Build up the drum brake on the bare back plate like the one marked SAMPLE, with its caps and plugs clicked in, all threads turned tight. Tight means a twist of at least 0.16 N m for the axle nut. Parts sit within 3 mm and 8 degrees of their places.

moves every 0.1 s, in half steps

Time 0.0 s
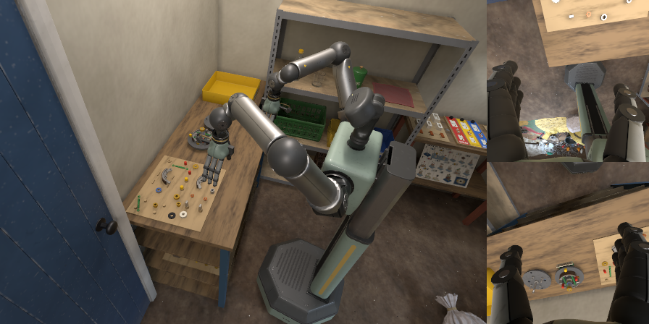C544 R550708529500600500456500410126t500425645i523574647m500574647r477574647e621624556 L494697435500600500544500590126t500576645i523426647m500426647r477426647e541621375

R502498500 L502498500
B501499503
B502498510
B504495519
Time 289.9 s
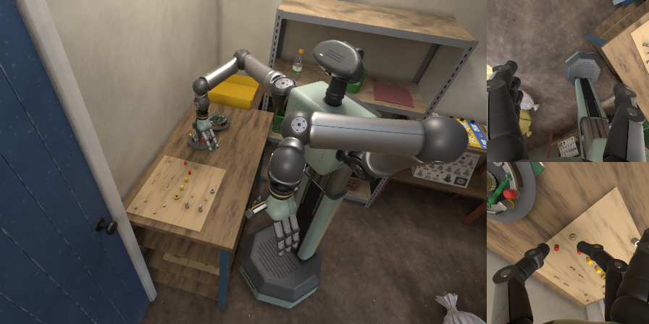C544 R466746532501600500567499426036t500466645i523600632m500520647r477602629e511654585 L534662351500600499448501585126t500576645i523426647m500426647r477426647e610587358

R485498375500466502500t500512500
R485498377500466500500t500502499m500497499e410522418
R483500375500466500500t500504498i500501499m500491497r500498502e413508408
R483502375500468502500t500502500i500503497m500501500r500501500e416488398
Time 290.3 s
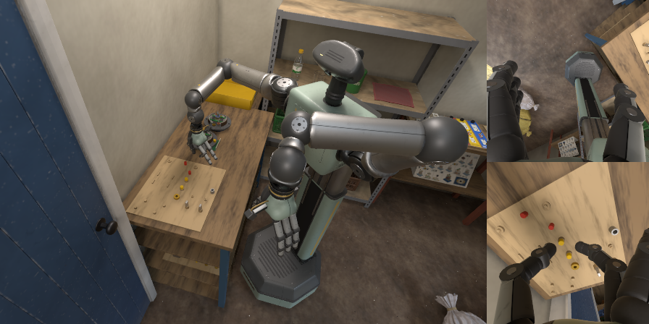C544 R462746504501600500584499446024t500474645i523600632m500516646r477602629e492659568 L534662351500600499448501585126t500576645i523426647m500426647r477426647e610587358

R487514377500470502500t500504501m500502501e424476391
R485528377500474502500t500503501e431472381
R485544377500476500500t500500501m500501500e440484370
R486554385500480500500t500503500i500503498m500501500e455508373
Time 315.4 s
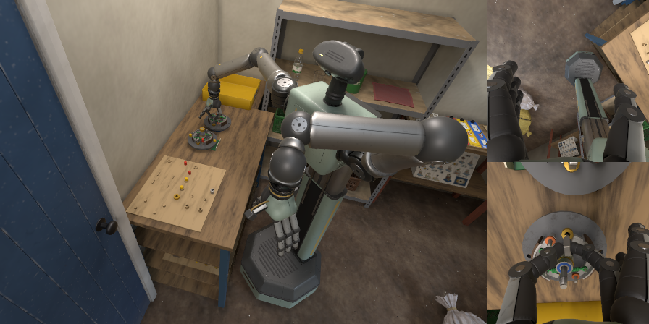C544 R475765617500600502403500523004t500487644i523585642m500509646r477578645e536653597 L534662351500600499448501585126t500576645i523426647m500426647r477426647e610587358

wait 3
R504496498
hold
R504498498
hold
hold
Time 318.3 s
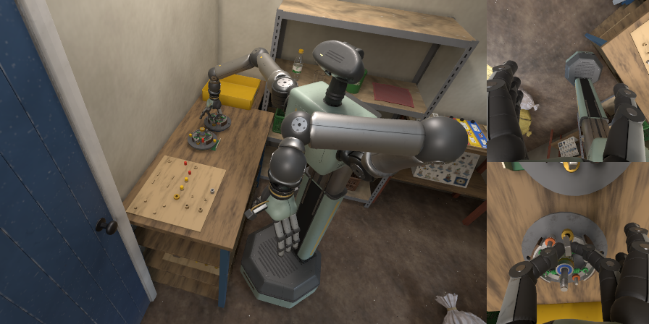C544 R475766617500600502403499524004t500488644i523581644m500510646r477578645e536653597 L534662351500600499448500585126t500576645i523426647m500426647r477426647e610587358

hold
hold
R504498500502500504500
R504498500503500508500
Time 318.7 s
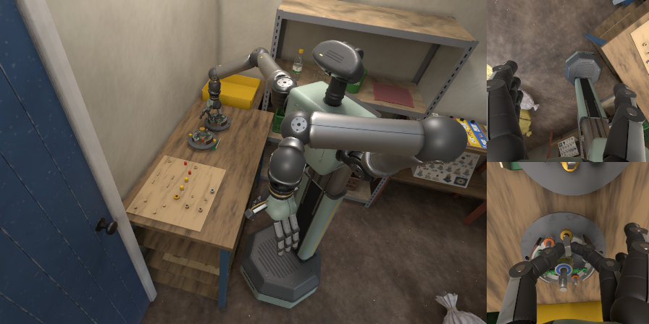C544 R475766617498600503403497524004t500488644i523581644m500510646r477578645e537653597 L534662351500600499448501585126t500576645i523426647m500426647r477426647e610587358

R506498500501500508500
R506500498501500508500
R504500498500500506500
R502500500
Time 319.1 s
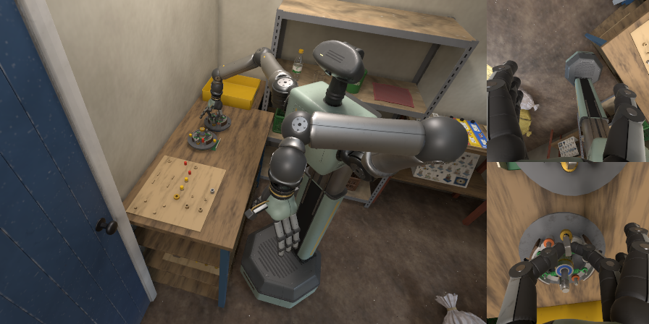C544 R476766617493600503403492524004t500488644i523581644m500510646r477578645e541653598 L534662351500600499448500585126t500576645i523426647m500426647r477426647e610587358

hold
hold
hold
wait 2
R502500500
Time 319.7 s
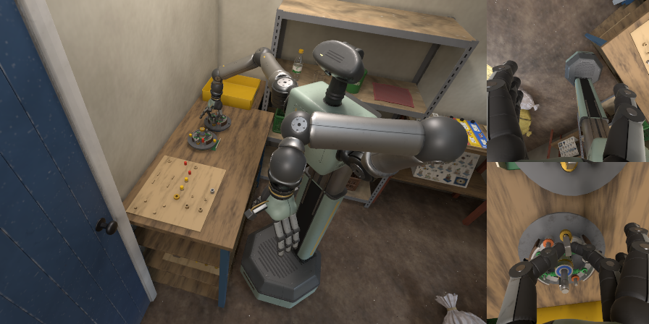C544 R476766617493600503403493524004t500488644i523581644m500510646r477578645e541653598 L534662351500600499448501585126t500576645i523426647m500426647r477426647e610587358

R502502500
R502502498
R502502498
hold
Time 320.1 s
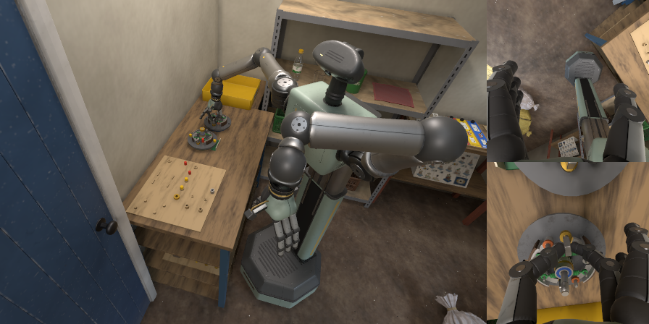C544 R476767617493600503403493524004t500488644i523581644m500510646r477578645e540653598 L534662351500600499448501585126t500576645i523426647m500426647r477426647e610587358

R504498500
R504498500
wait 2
R502502500
R502508500
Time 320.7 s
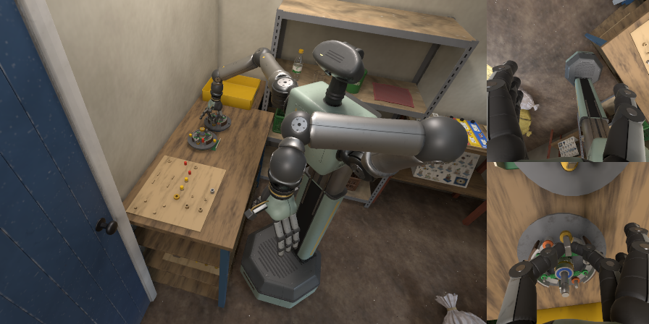C544 R476768617493600503403493524004t500488644i523581644m500510646r477578645e540653598 L534662351500600499448501585126t500576645i523426647m500426647r477426647e610587358

R504510500
R504508500
R504504498
R502502498t500508497i500499500m500486494
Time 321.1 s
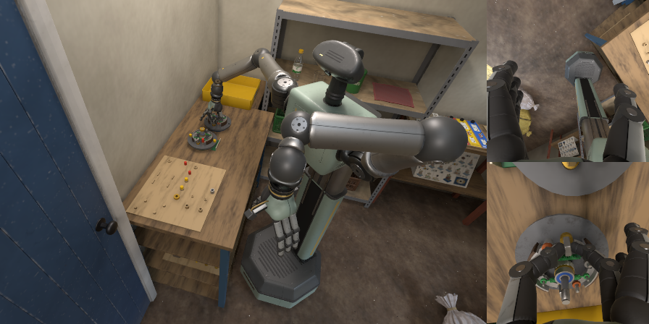C544 R476770617493600503403493524004t500488644i523581644m500510646r477578645e539654598 L534662351500600499448501585126t500576645i523426647m500426647r477426647e610587358

Rt500503499m500495498
Rt500499500i500501500m500501500
Ri500501500
Rt500499500
Rt500499500m500501500
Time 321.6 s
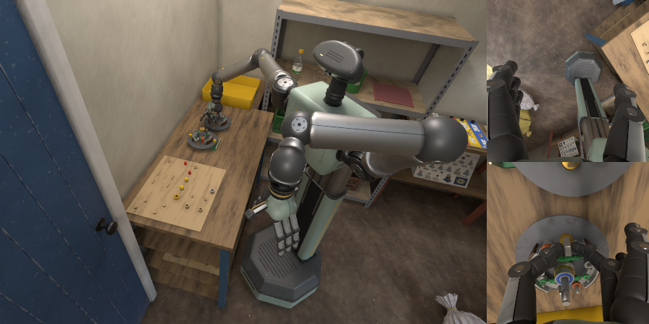C544 R476771617493600503403493524008t500486644i523581644m500512647r477578645e539654598 L534662351500600499448501585126t500576645i523426647m500426647r477426647e610587358

Rt500499500
hold
hold
R504492500
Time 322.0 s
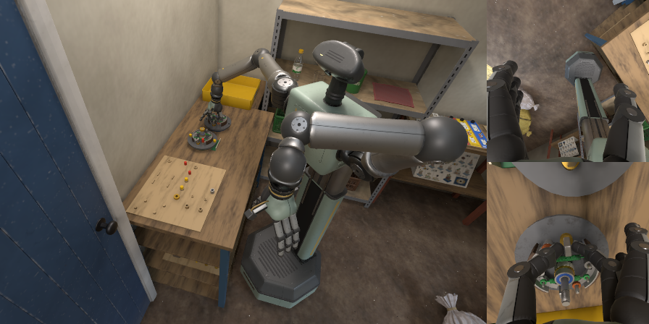C544 R476771617493600503403493524010t500485644i523581644m500513647r477578645e539654598 L534662351500600499448501585126t500576645i523426647m500426647r477426647e610587358

R504484500t500499500
R502468498t500495500i500504498m500505500r500504498
R502452496t500492500i500511493m500508500r500514492e520494505
R497436486500498502500t500494501i500516490r500516491
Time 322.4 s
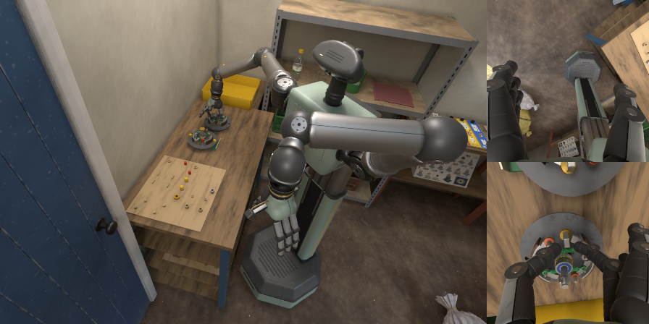C544 R475763616493600503403492524019t500481644i523587641m500517647r477585641e542653598 L534662351500600499448501585126t500576645i523426647m500426647r477426647e610587358

R492428473500496500500t500496501i500515490r500516490
R487436453500494498500i500511492r500512491
R475446432500492500500i500506495m500501500r500509493
R468464412500488500500t500499500i500504496r500506495
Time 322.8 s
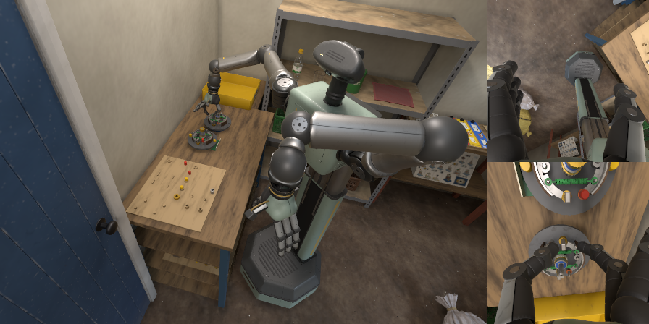C544 R471750604492600503402492519024t500478645i523600632m500521647r477600631e545649599 L534662351500600499448501585126t500576645i523426647m500426647r477426647e610587358

R463480400500484498500i500503497
R462490394500480498500i500503497
R462496392500478498500r500501499
R462502390500476498500r500502498e437520485
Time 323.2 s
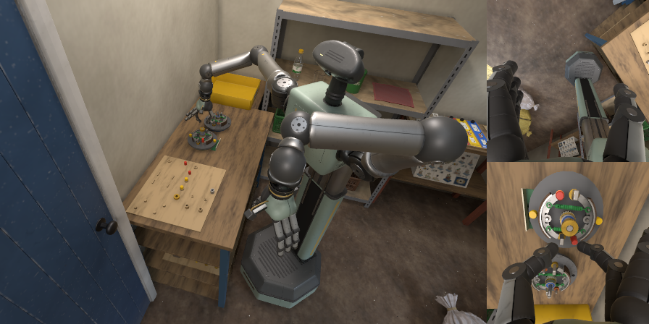C544 R462749581494600502400494503025t500478645i523600632m500521647r477601631e535650596 L534662351500600499448501585126t500576645i523426647m500426647r477426647e610587358

R462508392500474500500
R460518391500474500500i500504496
R462532390500474498500
R460546391500476498500
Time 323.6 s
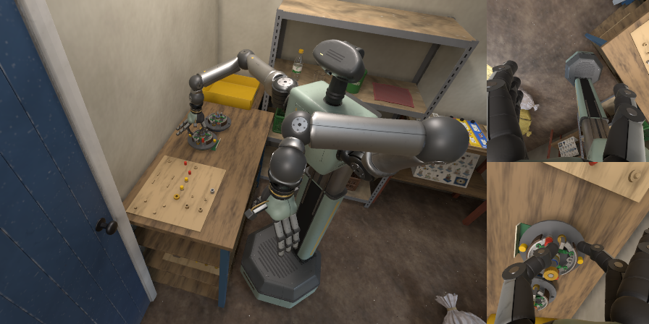C544 R452755556495600500402495483025t500478645i523600632m500521647r477601631e518654590 L534662351500600499448501585126t500576645i523426647m500426647r477426647e610587357

R460556395500480500500
R465562398500482500500
R467560408500486500500
R475552426500490502500
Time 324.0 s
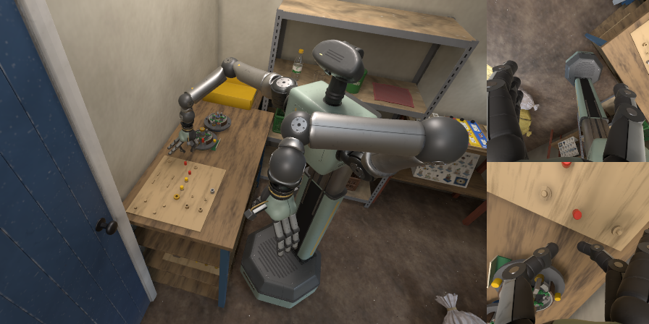C544 R444769535496600500404496471025t500478645i523600632m500521647r477601631e500660576 L534662351500600499448501585126t500576645i523426647m500426647r477426647e610587357

R484540445500494502500
R492524467500496502500
R497512484
R500502494
